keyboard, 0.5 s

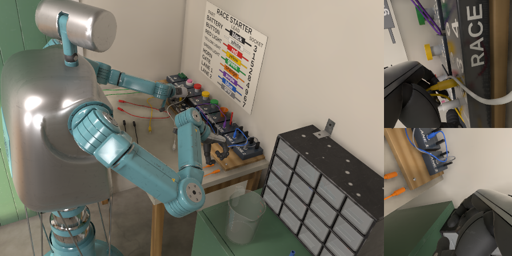R 175 859 1014, 26 91 -33, 79 0 61, 12, tips 18 28 107, 17 66 108, 6 44 75. L 12 938 1613, -16 57 81, -97 8 -24, 13, tips 17 -28 106, 17 -67 108, 6 -43 74. Base. Camera 994, 5 58 82, 100 -9 0

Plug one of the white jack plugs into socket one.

L> d3 r39 s19 x1 index 0 1 0
